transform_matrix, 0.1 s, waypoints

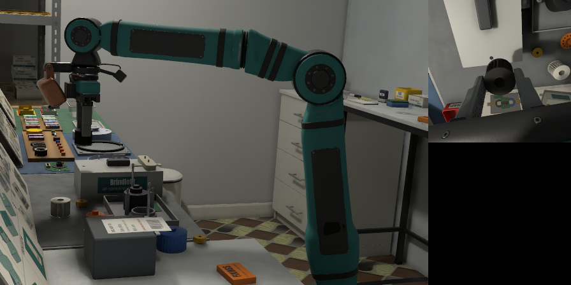R 670 -162 163, 0 1 -100, -22 98 1, 41. Base. Camera 708 1407 465, -22 -95 -20, -98 21 6
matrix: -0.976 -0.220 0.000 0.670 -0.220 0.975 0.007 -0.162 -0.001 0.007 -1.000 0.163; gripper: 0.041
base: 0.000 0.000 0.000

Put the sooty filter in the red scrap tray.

matrix: -0.981 0.196 0.002 0.707 0.196 0.981 -0.001 -0.222 -0.002 -0.001 -1.000 0.162; gripper: 0.031
base: 0.000 0.001 0.000
